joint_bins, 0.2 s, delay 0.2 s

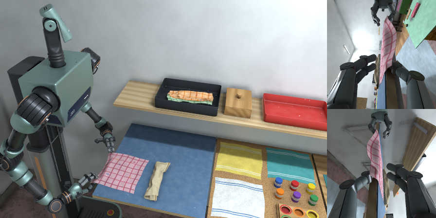R joints -39 4 77 118 -72 -144, 175 -67 790, 50 86 -2, 4 0 100, 22, tips 0 -20 146, 12 19 147, -12 19 147. L joints -37 15 73 128 -76 -144, 184 149 789, 50 -87 -2, -4 0 -100, 22, tips 0 20 145, 12 -19 146, -12 -19 146. Torso joints 781. Base. Camera 747 -1020 1975, -18 81 -56, 97 23 2

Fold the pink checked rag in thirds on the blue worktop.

129 128 127 128 128 127 28 128 128 128 128 127 128 128 127 128 129 128 126 128 127 127 25 128 124 126 128 130 126 128 130 126 128 128 128 128
